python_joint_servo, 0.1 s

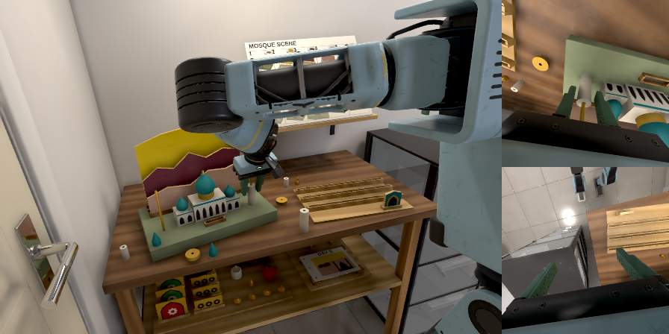R joints 100 38 -82 125 -86 97 -93, 341 -132 279, 0 0 -100, 0 100 0, 110. L joints 94 77 -112 112 -122 53 -121, 418 435 89, 33 7 -94, -18 98 1, 35. Torso joints 505. Base. Camera -337 633 513, 88 -23 -41, -28 -96 -5
right.servo_j([1.749, 0.667, -1.429, 2.184, -1.497, 1.687, -1.621])
right.gripper.move(0.110)
left.servo_j([1.639, 1.340, -1.955, 1.958, -2.132, 0.923, -2.115])
left.gripper.move(0.035)
torso.move(0.505)
base.move(0.000, 0.000, 0.000)

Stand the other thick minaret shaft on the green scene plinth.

right.servo_j([1.749, 0.668, -1.429, 2.185, -1.497, 1.687, -1.620])
left.servo_j([1.660, 1.355, -1.939, 1.979, -2.108, 0.954, -2.133])
